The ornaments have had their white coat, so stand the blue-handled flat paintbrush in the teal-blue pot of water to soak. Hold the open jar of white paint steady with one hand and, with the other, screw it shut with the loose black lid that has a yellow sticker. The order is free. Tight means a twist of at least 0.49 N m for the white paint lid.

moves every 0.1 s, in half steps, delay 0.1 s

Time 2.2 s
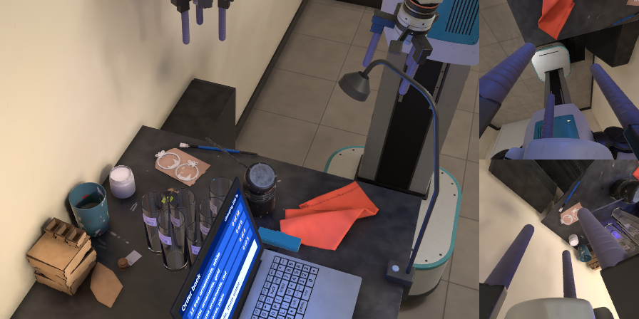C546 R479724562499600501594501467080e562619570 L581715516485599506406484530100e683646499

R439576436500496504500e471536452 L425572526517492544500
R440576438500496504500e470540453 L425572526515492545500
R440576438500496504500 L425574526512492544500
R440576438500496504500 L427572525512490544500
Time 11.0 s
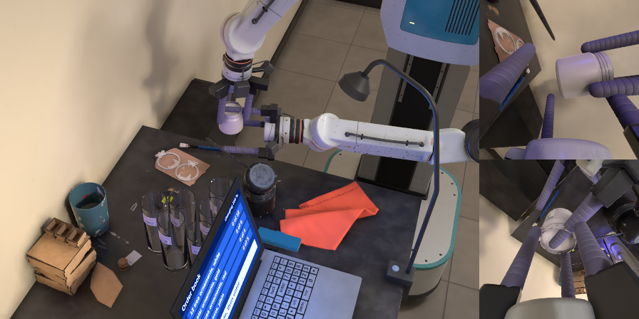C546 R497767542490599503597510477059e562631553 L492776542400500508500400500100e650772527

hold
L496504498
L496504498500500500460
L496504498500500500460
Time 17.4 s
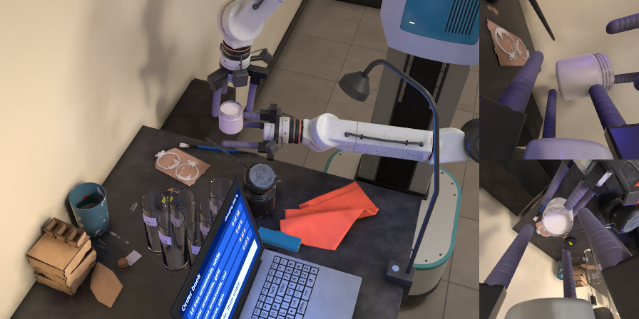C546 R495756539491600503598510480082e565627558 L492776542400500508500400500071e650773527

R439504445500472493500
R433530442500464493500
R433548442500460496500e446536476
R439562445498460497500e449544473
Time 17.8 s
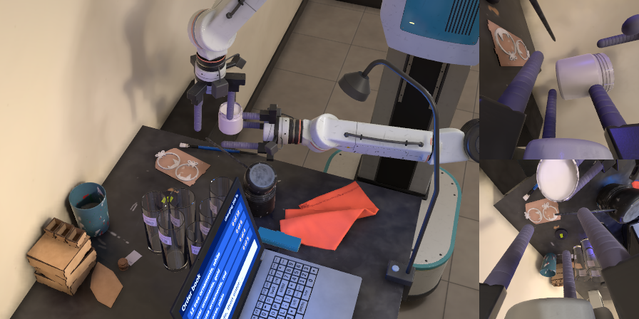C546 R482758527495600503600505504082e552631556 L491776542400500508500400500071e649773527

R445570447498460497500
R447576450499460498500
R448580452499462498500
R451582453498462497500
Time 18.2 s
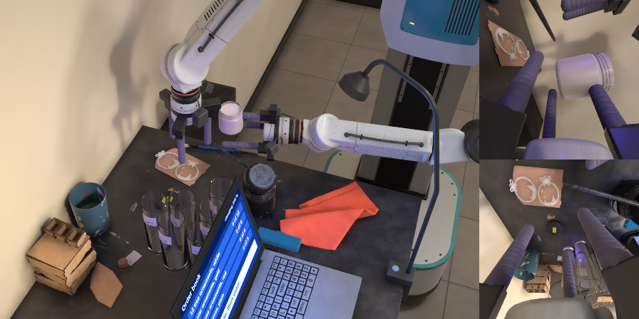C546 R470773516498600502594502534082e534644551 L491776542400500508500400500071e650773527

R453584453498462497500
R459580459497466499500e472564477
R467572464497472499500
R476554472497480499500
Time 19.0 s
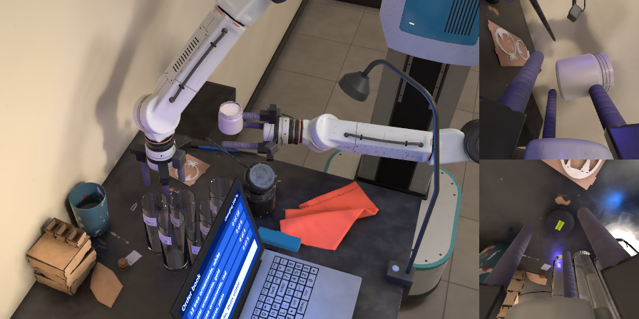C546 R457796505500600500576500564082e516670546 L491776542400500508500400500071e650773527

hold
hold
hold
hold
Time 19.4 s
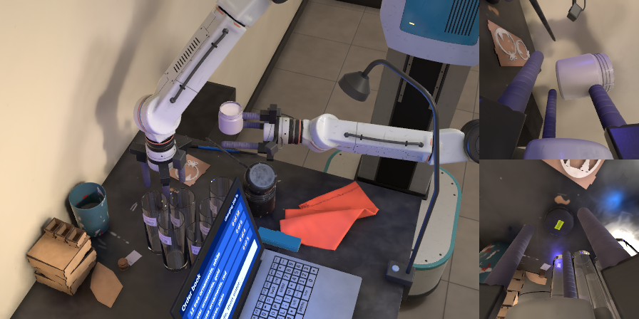C546 R458796504500600500576500565082e516670546 L491776542400500508500400500071e650773527

hold
hold
hold
hold
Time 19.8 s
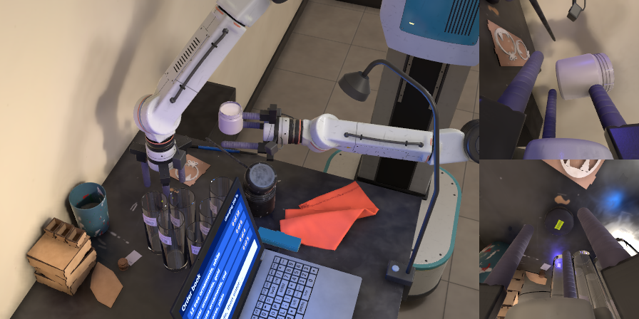C546 R458796504500600500576500565082e516670546 L491776542400500508500400500071e650773527

hold
hold
hold
hold
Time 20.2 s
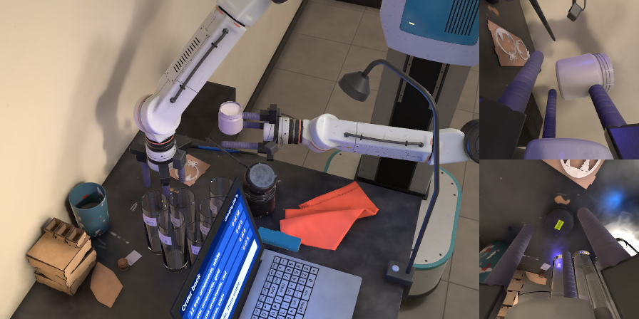C546 R458796504500600500576500565082e516670546 L491776542400500508500400500071e650773527

hold
hold
hold
hold
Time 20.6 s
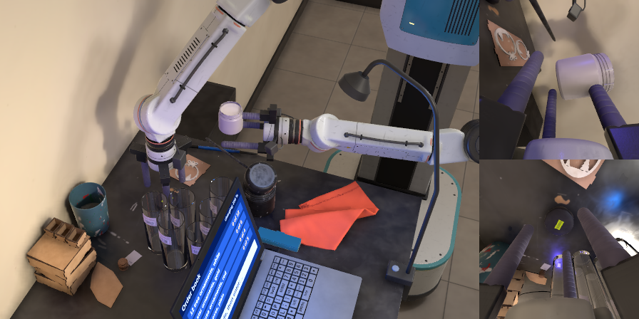C546 R458796504500600500576500565082e516670546 L491776542400500508500400500071e650773527

hold
hold
hold
hold
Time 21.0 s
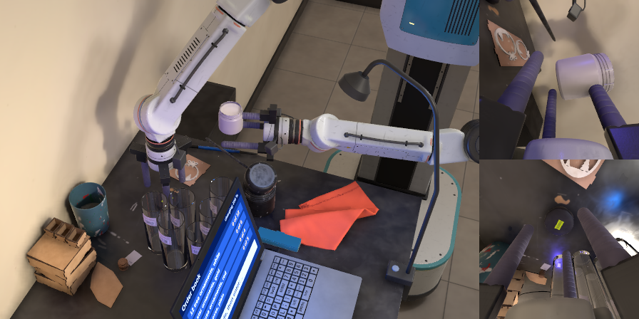C546 R458796504500600500576500565082e516670546 L491776542400500508500400500071e650773527

hold
hold
hold
hold
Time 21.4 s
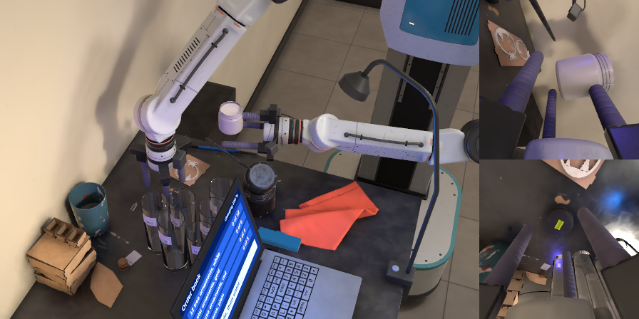C546 R458796504500600500576500565082e516670546 L491776542400500508500400500071e650773527

hold
hold
hold
hold
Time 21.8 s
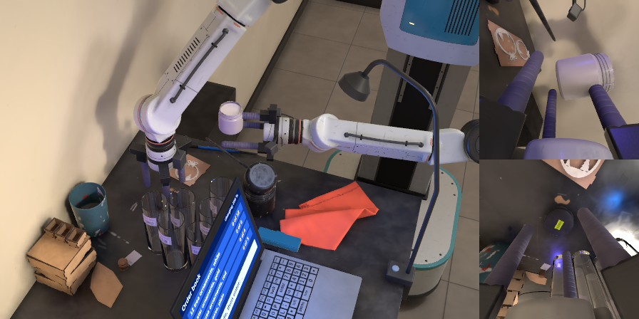C546 R458796504500600500576500565082e516670546 L491776542400500508500400500071e650773527

hold
hold
hold
hold
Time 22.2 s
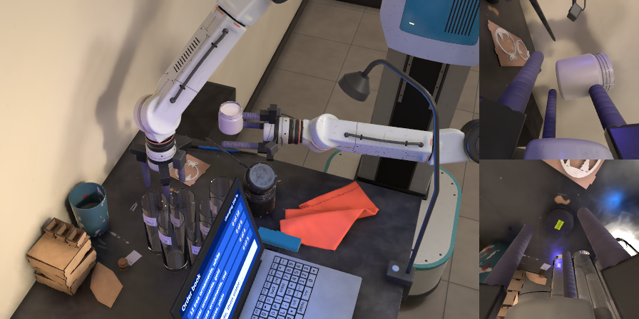C546 R458796504500600500576500565082e516670546 L491776542400500508500400500071e650773527

hold
hold
hold
hold
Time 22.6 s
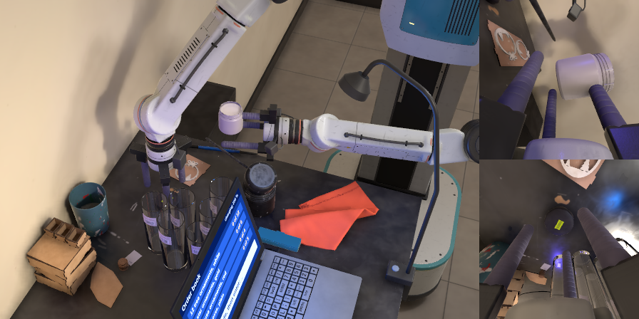C546 R458796504500600500576500565082e516670546 L491776542400500508500400500071e650773527

hold
hold
hold
hold
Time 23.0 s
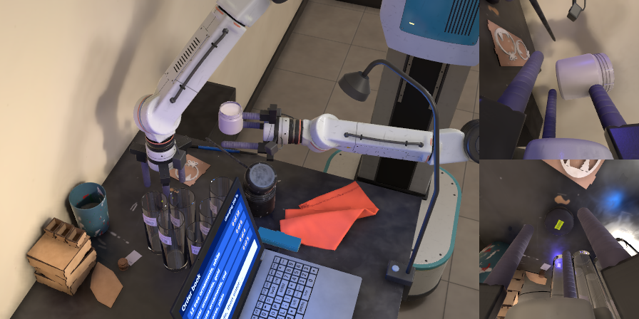C546 R458796504500600500576500565082e516670546 L491776542400500508500400500071e650773527

hold
hold
hold
hold
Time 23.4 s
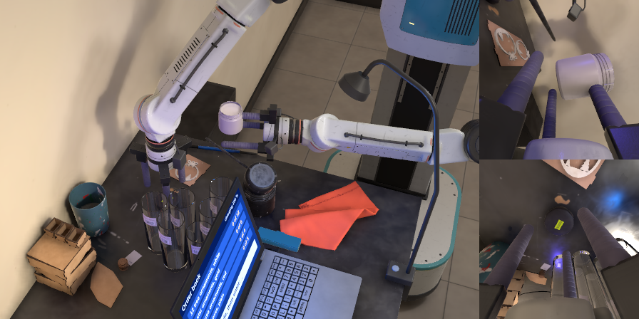C546 R458796504500600500576500565082e516670546 L491776542400500508500400500071e650773527

hold
hold
hold
hold
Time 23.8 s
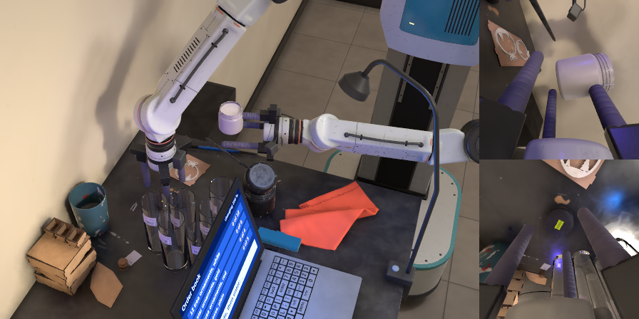C546 R458796504500600500576500565082e516670546 L491776542400500508500400500071e650773527

hold
R497510499
R497518499
R497526499
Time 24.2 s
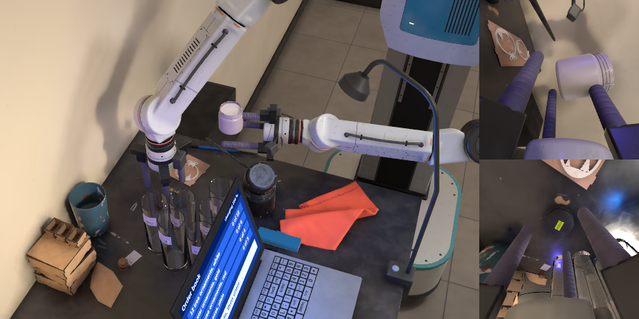C546 R458797504500600500576500565082e516671546 L491776542400500508500400500071e650773527

R499532498
R499536498
R497536499
R497532499
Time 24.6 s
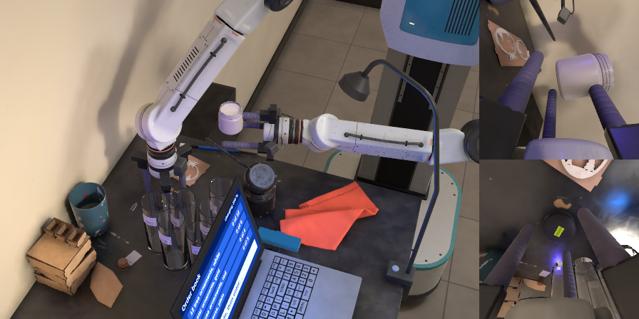C546 R458803504500600500576500565082e515675545 L491776542400500508500400500071e650773527

R499526498
R499518498
R497514499500500500463
hold
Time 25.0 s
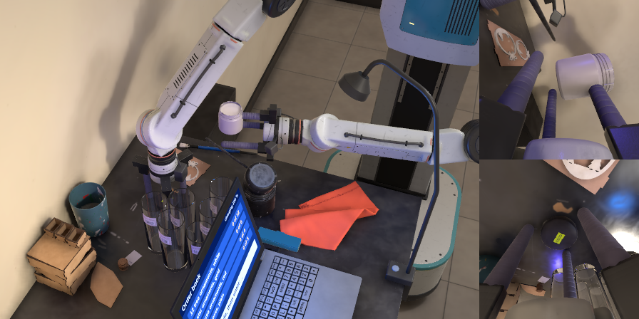C546 R458807505500600500576500564082e514678545 L491776542400500508500400500071e650773527

hold
hold
R499508498
hold
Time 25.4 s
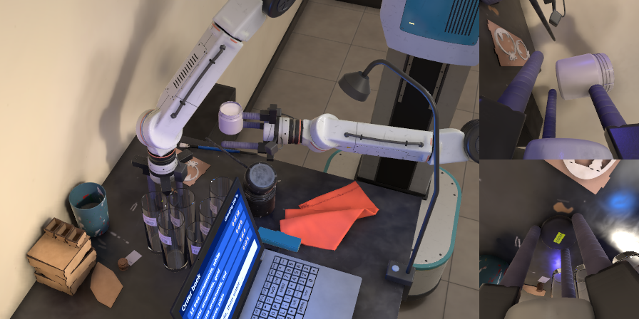C546 R458807505500600500576500564060e514678545 L491776542400500508500400500071e650773527

hold
R499502498
R500492500
R499476503500496500500
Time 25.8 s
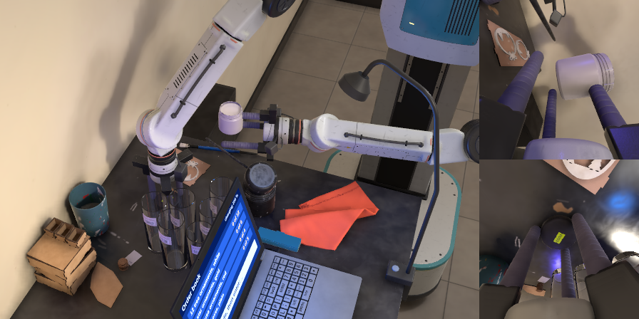C546 R458806505500600500576500564060e514678545 L491777542400500508500400500071e650773527

R504462507500492500500e528446497
R510448517502486499500e534430503
R517438529503476498500e533416513
R527432542503466498500e537406522
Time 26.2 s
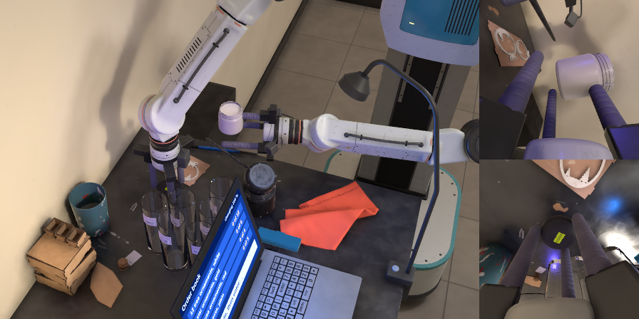C546 R460796508500600500570500571060e516669547 L491776542400500508500400500071e650773527

R533428548505462497500
R535426551506460499500
R535424551508458498500
R539424549507456496500
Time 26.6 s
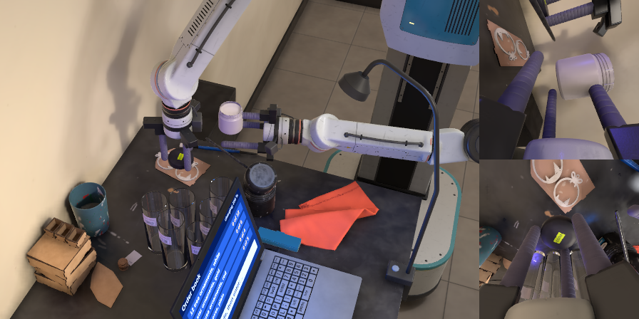C546 R468779519500600503546497588060e521650555 L491776542400500508500400500071e650773527

R541424545507456496500
R545426543509456495500e563422544
R549430543510454494500e567430542
R558442542510448494500e564436545
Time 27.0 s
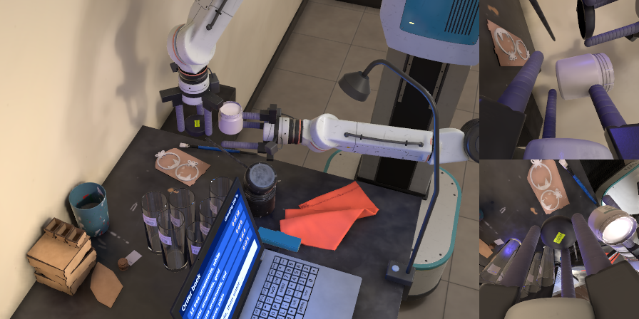C546 R478761529500600508514492599060e529633566 L491776542400500508500400500071e650773527

R565456543511446491500e560444546
R561480540511450491500e551458535
R555502533511456491500e540474520
R538520521509468492500e529488501
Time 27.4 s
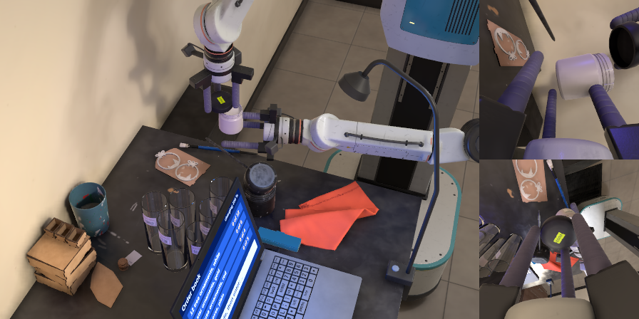C546 R492753538501599515475485596060e537623576 L492776542400500508500400500071e649773527

R521528511509480495500
R508526505
R500518500502498499500
hold
